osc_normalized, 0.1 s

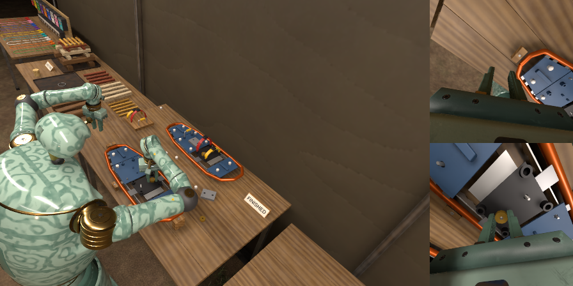R 472 -39 875, 0 0 -100, -82 57 -1, 25. L 453 370 952, 0 1 -100, 34 -94 -1, 29. Base. Camera -77 -744 1829, 64 45 -62, 65 -75 12

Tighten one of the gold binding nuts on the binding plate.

[0.004, 0.002, 0.000, 0.002, -0.005, 0.003, 0.37, 0.000, 0.000, 0.000, 0.000, 0.000, 0.000, 0.47, 0.000, 0.000, 0.000]
